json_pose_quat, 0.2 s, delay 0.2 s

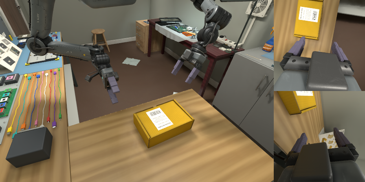R 391 -174 1014, 91 -11 -39, 39 -4 92, 94. L 464 144 1047, 3 -58 -82, -98 13 -13, 94. Base. Camera 847 -343 1437, -66 40 -64, 53 85 0
{"right": {"position": [0.391, -0.174, 1.014], "rotation": [0.413, 0.623, 0.554, 0.364], "gripper": 0.094}, "left": {"position": [0.464, 0.144, 1.047], "rotation": [0.181, 0.615, -0.729, 0.243], "gripper": 0.094}, "base": [0.000, 0.000, 0.000]}

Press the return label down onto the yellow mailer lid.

{"done": true}
